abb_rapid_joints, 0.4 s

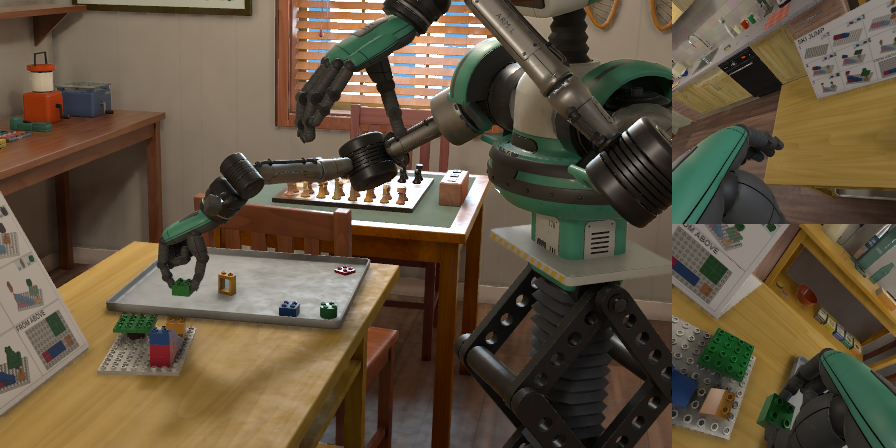R joints 50 37 -51 86 22 -80 64, 598 -245 83, 0 -2 -100, 89 -46 1, 15, tips 15 26 124, 15 66 125, 7 45 63, -10 44 56, -22 42 51. L joints 85 62 -40 109 74 -104 36, 460 291 440, 0 0 -100, -100 0 0, 96, tips 15 12 123, 21 -106 124, 4 -106 125, -13 -107 122, -28 -104 102. Torso joints 328. Base. Camera 806 1404 637, -27 -93 -26, -96 28 2
T_ROB_R: MoveAbsJ [50.0,36.7,-50.8,86.3,22.1,-80.5,63.9], vmax, fine, tool0;
T_ROB_R: g_MoveTo 14.9;
T_ROB_R: Set_thumb [15.3,25.5,124.1];
T_ROB_R: Set_index [14.8,66.0,124.9];
T_ROB_R: Set_middle [6.7,44.9,62.5];
T_ROB_R: Set_ring [-10.2,43.5,55.5];
T_ROB_R: Set_little [-22.1,42.2,50.6];
T_ROB_L: MoveAbsJ [85.4,62.4,-40.4,108.9,74.5,-104.0,36.1], vmax, fine, tool0;
T_ROB_L: g_MoveTo 96.0;
T_ROB_L: Set_thumb [15.1,12.0,123.1];
T_ROB_L: Set_index [21.1,-105.7,124.2];
T_ROB_L: Set_middle [4.0,-106.2,125.3];
T_ROB_L: Set_ring [-12.5,-106.9,121.5];
T_ROB_L: Set_little [-28.1,-104.4,102.2];
Set_torso [328.0];
Set_base [0.0,0.0,0.0];

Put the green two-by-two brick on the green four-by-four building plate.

T_ROB_R: MoveAbsJ [59.2,22.9,-52.5,62.3,23.2,-68.9,51.3], vmax, fine, tool0;
T_ROB_R: g_MoveTo 0.0;
T_ROB_R: Set_thumb [17.3,47.6,117.3];
T_ROB_R: Set_index [19.2,44.9,117.4];
T_ROB_R: Set_middle [6.7,45.0,62.5];
T_ROB_R: Set_ring [-10.3,43.7,55.4];
T_ROB_R: Set_little [-21.7,42.2,50.5];
T_ROB_L: MoveAbsJ [85.4,62.4,-40.3,108.9,74.6,-104.0,36.2], vmax, fine, tool0;
Set_base [0.1,0.1,0.0];
